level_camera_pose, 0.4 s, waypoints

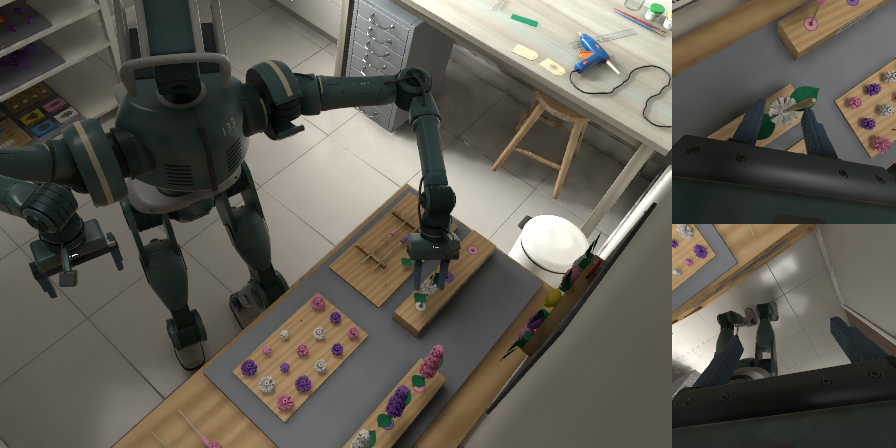R -374 984 553, 0 100 0, -86 0 -52, 110. L 316 1210 696, 3 85 -53, -100 0 -6, 46. Base. Camera 1369, 7 82 58, 100 -8 0
R407746388500600500414500448110 L579802424503585447400500494046 B500500500

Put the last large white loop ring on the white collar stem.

L575794430503585448400500494045
